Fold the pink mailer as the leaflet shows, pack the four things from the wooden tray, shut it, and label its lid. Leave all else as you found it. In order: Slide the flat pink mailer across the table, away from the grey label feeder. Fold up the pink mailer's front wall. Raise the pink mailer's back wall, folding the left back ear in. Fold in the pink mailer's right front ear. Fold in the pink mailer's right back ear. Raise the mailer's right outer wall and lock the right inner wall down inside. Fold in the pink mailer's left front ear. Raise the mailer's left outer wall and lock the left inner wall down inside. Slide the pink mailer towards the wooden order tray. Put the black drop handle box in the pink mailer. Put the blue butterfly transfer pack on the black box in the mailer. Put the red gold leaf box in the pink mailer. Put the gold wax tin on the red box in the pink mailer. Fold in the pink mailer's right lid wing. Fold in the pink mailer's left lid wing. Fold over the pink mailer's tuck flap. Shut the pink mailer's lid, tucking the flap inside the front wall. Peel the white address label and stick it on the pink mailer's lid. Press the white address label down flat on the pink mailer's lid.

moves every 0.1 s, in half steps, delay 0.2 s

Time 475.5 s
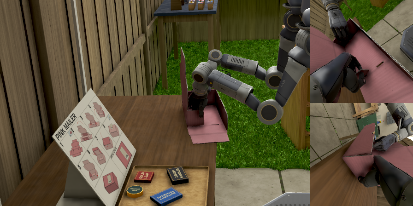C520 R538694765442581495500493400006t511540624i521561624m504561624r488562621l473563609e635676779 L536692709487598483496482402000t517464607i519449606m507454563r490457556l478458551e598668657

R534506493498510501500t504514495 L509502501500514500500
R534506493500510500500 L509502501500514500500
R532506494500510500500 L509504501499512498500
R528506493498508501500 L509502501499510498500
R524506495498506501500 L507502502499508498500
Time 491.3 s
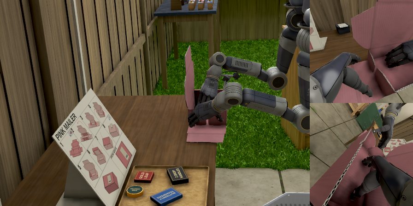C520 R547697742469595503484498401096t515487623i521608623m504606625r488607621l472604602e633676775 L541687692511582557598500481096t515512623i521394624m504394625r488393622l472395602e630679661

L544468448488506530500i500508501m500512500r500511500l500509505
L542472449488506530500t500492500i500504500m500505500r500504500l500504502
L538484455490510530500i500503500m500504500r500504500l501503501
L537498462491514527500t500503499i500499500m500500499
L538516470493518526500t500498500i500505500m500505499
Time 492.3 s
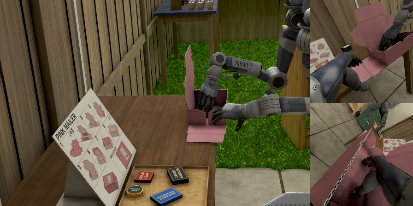C520 R547697742469595503484498401096t515487623i521608623m504606625r488607621l472604602e633676775 L561685672478586546580543459070t515495625i521410626m504410625r488407622l473406607e652678672

L532532479493520526500m500496500
L532532479494520524500
Rt508524505 L529534480494522524500
L523536482497520525500
L512546491507512523500
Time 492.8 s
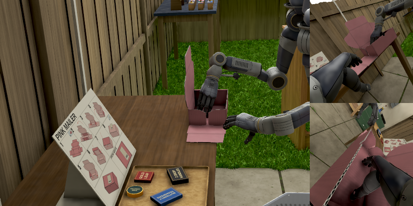C520 R547697742469595504484499401096t515487623i521608623m504606625r488607621l472604602e632676775 L570693666466581548558558443075t515498624i521408625m504409625r488407622l473406607e653677676

L503558501519504521500
L494566507525500520500
L490568508527500519500
L487566510526500518500
L477564513522500517500
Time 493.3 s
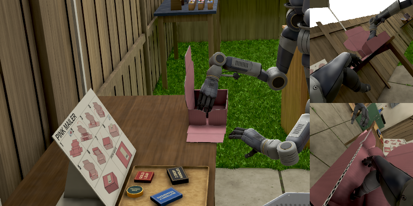C520 R547697742469595503484498401096t515487623i521608623m504606625r488607621l472604602e633676775 L572707666453564561539577449075t515498624i521408625m504409625r488407622l473406607e650678675

L453552518513500510500
L434534517
L449504513
L479474506
L494452502499502498500
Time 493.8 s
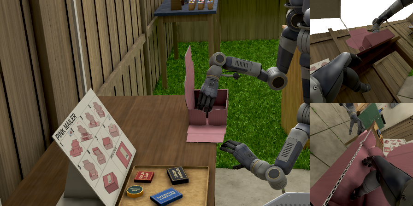C520 R547697742469595503484498401096t515487623i521608623m504606625r488607621l472604602e633676775 L561719670447550569530587460075t515498624i521408625m504409625r488407622l473406607e640679666

L494440500499504496500l499500500
L490436502499506492500
L484436508497508488500
L478438515497508488500m500498500l500499500
L472444522497504488500
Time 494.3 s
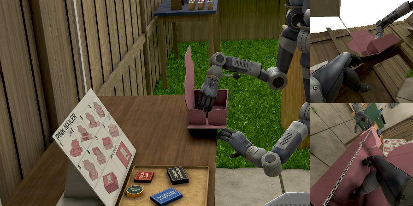C520 R547697742469595503484498401096t515487623i521608623m504606625r488607621l472604602e632676775 L559705670452553570532585458075t515498624i521408625m504409625r488408622l473407608e643679668

Rt507523505 L469450531497502488500
L470454538497500488500m499499500
L470458540497500488500
L469460542497500488500
L466466545500500489500i500498500m500501500
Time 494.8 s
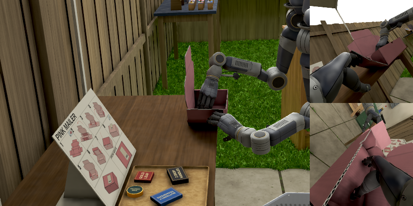C520 R547697742469595503484498401096t515487623i521608623m504606625r488607621l472604602e633676775 L552690678460560570540580455075t515498624i521409625m504408625r488408622l473406607e643679667

L466474550501500491500
L467478552501500491500
L472480554503500490500i501497500
L480484549503500490500
L487490539501498491500
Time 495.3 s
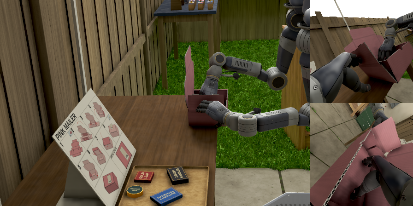C520 R547697742469595503484498401096t515488623i521608623m504606625r488607621l472604602e633676775 L544682690467563570548575454075t515498624i521409625m503408625r488408622l473406607e642679665

Rt508522504 L494496522
L497500510i500499500
Ri503483504
L498502501
L498502501t500498500i500502500m501502500r500502500l500502501
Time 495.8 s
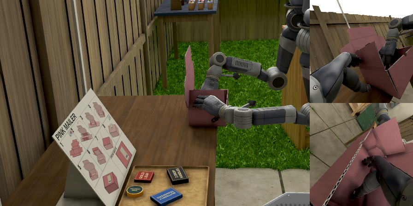C520 R547697742469595503484498401096t515487623i521608623m504606625r488607621l472604602e632676775 L542680697470564570552573456076t515498624i521408625m503408625r488408622l473406607e641679665

Rt508522505 L497500510502500493500t500494500
L497498519503498486500t500487500i500506500m500503500r500503500l500503501
L494498524503496481500t501478499i500511500m500506499
L495498526502498484500t501479498i500512500m500508499r500503500l500503501
L494502524499504498500t499507500i501500500m500501500
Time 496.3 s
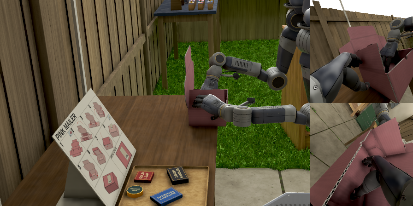C520 R547697742469595503484498401096t515487623i521608623m504606625r488607621l472604602e632676775 L542679699473565571557570458063t515490624i521412625m504411625r488410622l473409608e641679665

Rt507521504 L494508522496510512500t499514501i501498500m500500501r500503500l500503501
L493512520497514519500t499514501l499501500
L494510522497514520500t500504500i501498500m500501500r500503500
Rt508522505 L497508520490514523500
L500508517482514524500r500502500l500503500
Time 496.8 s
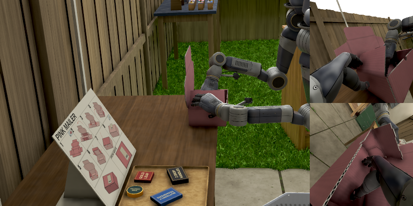C520 R547697742469595503484498401096t515487623i521607623m504606625r488607621l472604602e632676775 L541679704474564573551573454060t515491625i520416625m504415625r488414622l473412609e639679664

Rt508521505 L501508514478514526500t500495500i500504500m500501500
L503508514479514528500t501489499i500508500m500503500r500502500l500503500
L503508514479514528500t501480498i500513500m500505500
L503508512476514527500t501480497i501514499m500507499r500503500l500502500
L498508512475516523500t501490499i501509500m500504500r500507500l500506500
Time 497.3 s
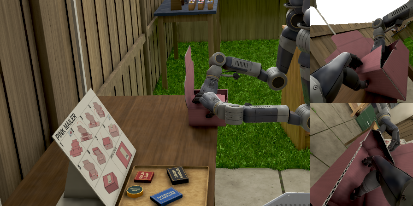C520 R547697742469595503484498401096t515487623i521608623m504606625r488607621l472604602e633676775 L541681707466567566526574438052t515484624i520417625m504417625r488417622l472415609e636679663

L494510513474520517500t501496500m500503500r500509500l500509500
L493510516473520513500t500499500i500502500
L493512516471520514500r500503500l500502500
Rt507520504 L495514515471516514500t500499500i500499500m500499500r500498500l500497500
L496516512470510512500m500499500r500496500l500496500
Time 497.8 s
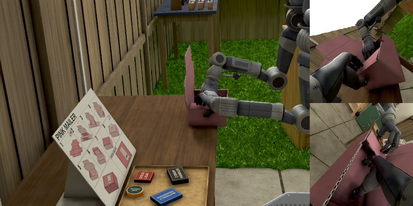C520 R547697742469595503484498401096t515487623i521607623m504606625r488607621l472604602e633676775 L541682709463575554502559419040t515480624i520425625m504423625r488426622l472424609e630679661

L496516512469506510500t500498500m500501500l500498500
Rm499501500 L496520512469506508500t499501500i502500500m500499500r499500500l500501500
Rr499502500 L494524511467506509500t499499500i502501500r500503500l500503500
Rt508520505 L494528511467506509500t500493499i502506500m500501500
L495524509475506512500t501491499
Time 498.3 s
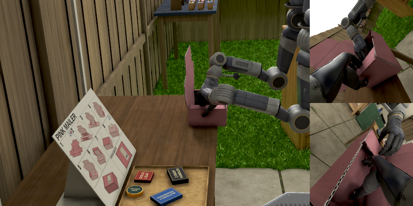C520 R547697742469595503484498401096t514487623i521608623m504606626r488607621l472604602e633676775 L541683710457582537489536407047t515482624i519418625m504423625r487423622l473422609e625678660

Rr500499500 L497518503482504514500i501503500
L498518501486502514500t501491499
Rt508518505 L496520500487502511500t501491499i500503500m500501500r500501500l500501500
L496516501492500507500t502491499i500504500m500502500r500502500l500502500
Lt502491499i500505500
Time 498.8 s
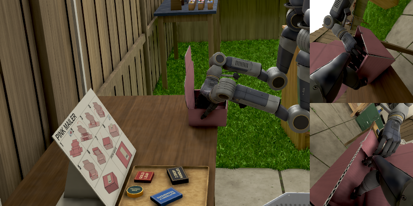C520 R547697742469595503484498401096t515488623i521607623m504607625r487607622l472604602e633676775 L540687710448582523482516403039t515478624i521423625m504424625r488426622l473424609e625678660

Rt508517504 Lt502489498i500506500m500503500r500502500l500502500
Rt508516504 Lt502488498m500503500r500502500l500502500
Ri502484504 Lt503487497i500507499m500503499
Lt503485497i500508499m500503500r500502500l500502500
Lt504484496l500502500
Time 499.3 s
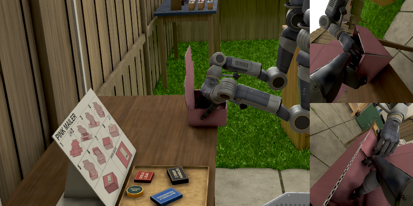C520 R547697742469595503485498401096t515487623i521607623m504607625r487607622l472604602e633676775 L540688710446581521482513402033t514475624i520426625m504428625r488429622l473427609e626679660

L496510501496500501500t504483496i500508499m500503500r500502500
L496512500493500505500t504483495i500508498
L496514501491500506500t504482495i500510498m500503499r500502500l500502500
L496516501491500506500t504483496i499510498m500503499
L496514501t505484496i499510498m500503499l500502500
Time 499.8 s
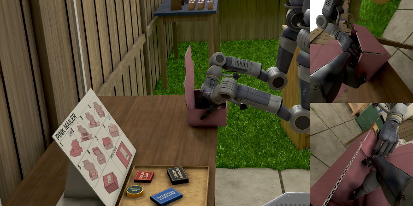C520 R547697742469595503485498401096t515487623i521606623m504607625r487607622l472604602e633676775 L539689708443581517482509402024t514469622i521429625m504432624r488431622l473429609e627679660

Rt508518504 L495510504500504500500t505484496i499509498m500503500r500502500l500502500
L495510504501504497500t505483494i500510497m500504499r500503500l500503500
Rt509518504 L494510502501504497500t505481494i500511497m500504499
L494510502501504497500t506480493i500512497m500504499
L494512502501504497500t506480493i500513497m500505499
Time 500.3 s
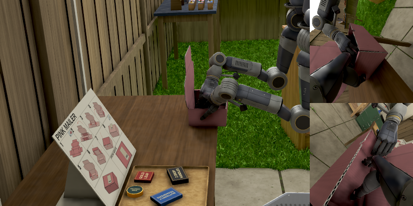C520 R547697742469595503485498401096t515487623i521607623m504607625r487607622l472604602e633676775 L539690708442580516480506402017t514465622i520433624m504434624r488434622l473432609e628679660

Rt509519504 L493512503502504495500t506479492i500514496
L492512501i499515496m500506498
L493512503501502497500t505478491i499516495
hold
L493512503t506476490i500517494m500507497
